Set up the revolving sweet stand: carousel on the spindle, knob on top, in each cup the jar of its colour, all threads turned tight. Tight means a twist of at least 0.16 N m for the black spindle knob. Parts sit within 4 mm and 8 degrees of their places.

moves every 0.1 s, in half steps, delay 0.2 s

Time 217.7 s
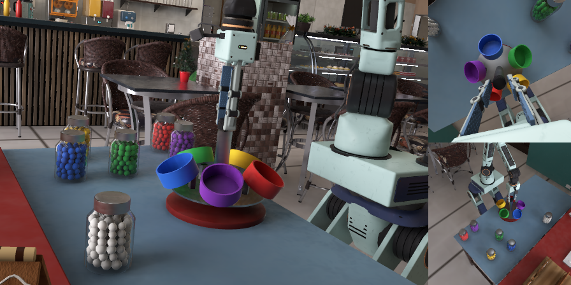C513 R514543499500600499464501593043e591436522

R500500500500390500500
R500500500500388500500e499500494
R500500500500388500500
R500500498500390500500
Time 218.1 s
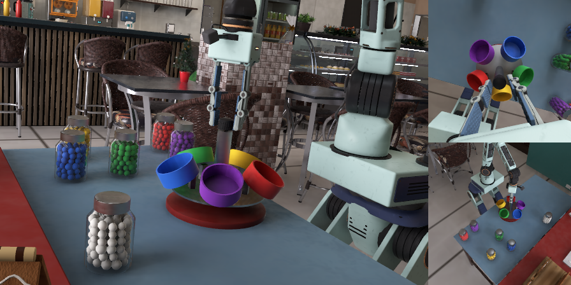C513 R514543499500600499406500535043e590436524

R500500500500392500500
R500500500500390500500
R500500500500390500500
R500500500500390500500
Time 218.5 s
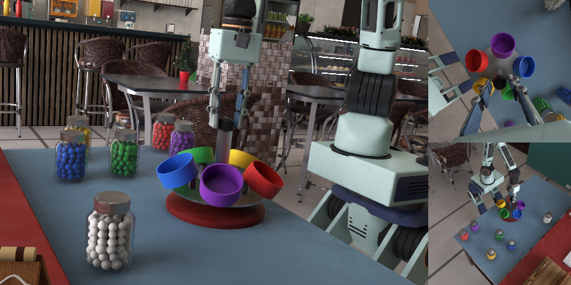C513 R514543499500600499411500454043e590436523

R500500500500390500500
R500500500500390500500
R500500500500392500500
R500500500500426500500
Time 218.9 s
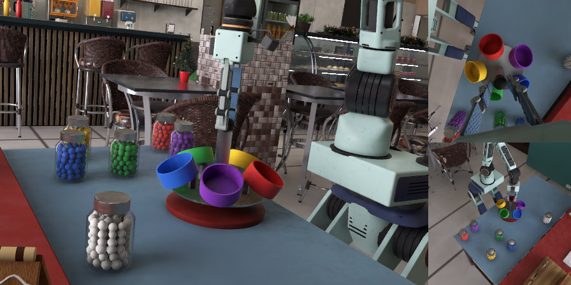C513 R514543499500600499475500403043e590436524

hold
hold
R500500500500500500460
R500500500500500500460
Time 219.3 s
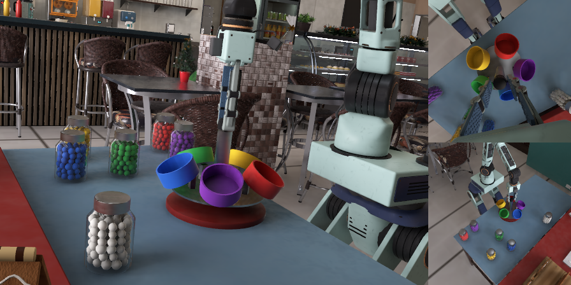C513 R514543499500600500518500402043e589436525

R500500500500500500460
R500500500500500500467
hold
hold
